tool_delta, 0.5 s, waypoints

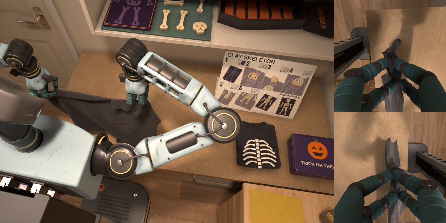R -96 735 450, 0 100 -1, -19 -1 -98, 0, tips 18 -3 130, 19 8 131, -19 20 129, -19 5 127. L -456 803 511, 0 100 -1, 20 1 98, 0, tips 18 9 132, 19 -8 132, -19 4 127, -19 21 129. Base. Camera 1164, 0 88 47, 100 0 0

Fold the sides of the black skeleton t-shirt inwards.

R500444553505499500500t500528479i500458465m500464479r500530472 L500556558494500500499t500469479i500543463m500531471r500462477
